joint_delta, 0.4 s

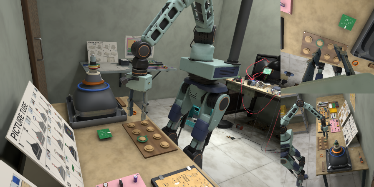R joints -35 53 -24 96 32 38 -37, 524 159 122, 0 0 -100, 52 -86 0, 55. Torso joints 426. Base. Camera 857 801 480, -44 -83 -34, -89 45 6

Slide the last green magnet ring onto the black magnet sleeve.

R488556546479501448479500 B500500500
